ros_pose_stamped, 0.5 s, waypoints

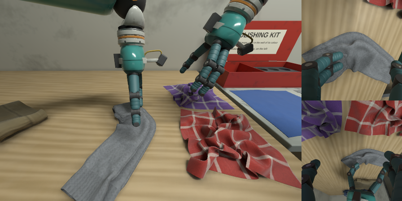R 484 -110 948, -1 48 -88, -100 0 1, 125, tips 0 -72 146, 12 71 146, -12 71 147. L 439 40 881, -22 -2 -98, -97 -12 22, 93, tips 0 85 141, 12 -25 147, -12 -25 146. Base. Head 0 33. Camera 197 0 1055, 84 0 -54, 0 -100 0
right_pose: {position: {x: 0.4836, y: -0.1097, z: 0.9484}, orientation: {x: -0.685, y: 0.686, z: 0.176, w: 0.170}}
right_gripper: {position: 0.1252}
right_thumb: {thumb_x: 0.0000, thumb_y: -0.0718, thumb_z: 0.1458}
right_index: {index_x: 0.0115, index_y: 0.0705, index_z: 0.1464}
right_middle: {middle_x: -0.0115, middle_y: 0.0705, middle_z: 0.1466}
left_pose: {position: {x: 0.4393, y: 0.0397, z: 0.8812}, orientation: {x: 0.746, y: -0.657, z: -0.075, w: 0.082}}
left_gripper: {position: 0.0926}
left_thumb: {thumb_x: 0.0000, thumb_y: 0.0850, thumb_z: 0.1407}
left_index: {index_x: 0.0115, index_y: -0.0247, index_z: 0.1465}
left_middle: {middle_x: -0.0115, middle_y: -0.0246, middle_z: 0.1464}
base: {forward: 0.0000, left: 0.0000, turn_left: 0.000}
head: {pan: 0.000, tilt: 0.576}

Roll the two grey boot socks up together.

right_pose: {position: {x: 0.4836, y: -0.1102, z: 0.9480}, orientation: {x: -0.685, y: 0.686, z: 0.176, w: 0.170}}
right_gripper: {position: 0.1251}
right_thumb: {thumb_x: 0.0000, thumb_y: -0.0720, thumb_z: 0.1452}
right_index: {index_x: 0.0115, index_y: 0.0711, index_z: 0.1467}
right_middle: {middle_x: -0.0115, middle_y: 0.0705, middle_z: 0.1467}
left_pose: {position: {x: 0.4409, y: 0.0466, z: 0.8820}, orientation: {x: 0.771, y: -0.634, z: -0.046, w: 0.045}}
left_gripper: {position: 0.0652}
left_thumb: {thumb_x: 0.0000, thumb_y: 0.0509, thumb_z: 0.1455}
left_index: {index_x: 0.0115, index_y: -0.0278, index_z: 0.1465}
left_middle: {middle_x: -0.0115, middle_y: -0.0276, middle_z: 0.1464}
base: {forward: -0.0003, left: -0.0001, turn_left: 0.000}
head: {pan: 0.011, tilt: 0.575}
